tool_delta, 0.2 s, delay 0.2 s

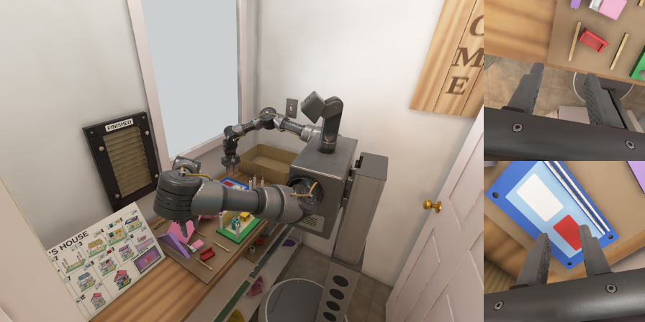R -77 792 1292, 0 100 -1, -90 0 -44, 33. L -212 683 684, 0 100 0, 59 -1 80, 46. Base. Camera 924, -1 48 88, 100 1 0

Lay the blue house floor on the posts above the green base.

R503522525501499464500 L500500500
